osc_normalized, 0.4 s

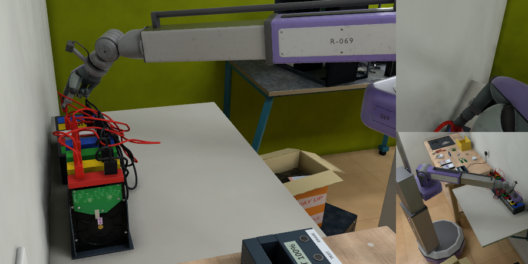R 600 -715 130, 57 -2 -82, -24 -96 -14, 0, tips 14 39 123, 18 57 121, 7 32 71, -8 29 64, -17 31 57. Base. Camera 974 449 604, -52 -74 -43, -82 57 2

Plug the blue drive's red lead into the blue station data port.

[0.001, -0.002, -0.035, 0.000, 0.000, 0.000, 0.99, 0.001, -0.030, 0.010, -0.009, 0.035, 0.009, 0.000, 0.002, 0.020, -0.005, -0.001, 0.016, 0.001, 0.000, 0.015, 0.000, 0.000, 0.000]
